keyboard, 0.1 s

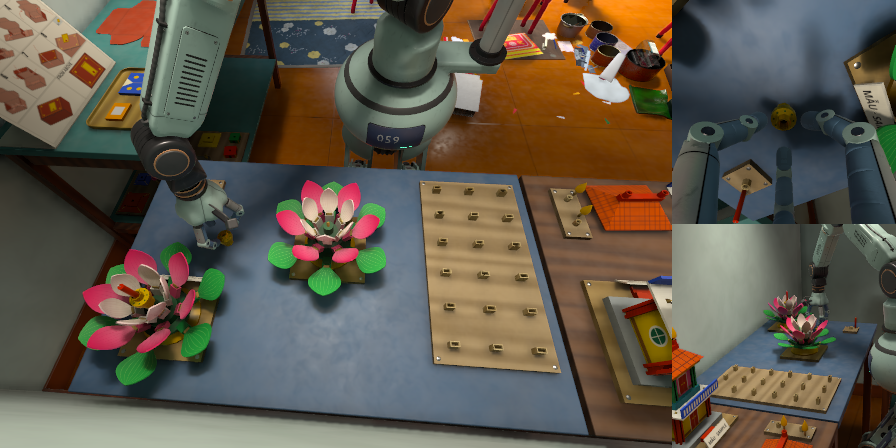R -265 601 341, 0 100 0, -92 0 -38, 41, tips 0 -28 147, 25 14 146, -25 15 147. Base. Camera 652, -1 86 51, 100 1 0

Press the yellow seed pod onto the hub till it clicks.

> x1
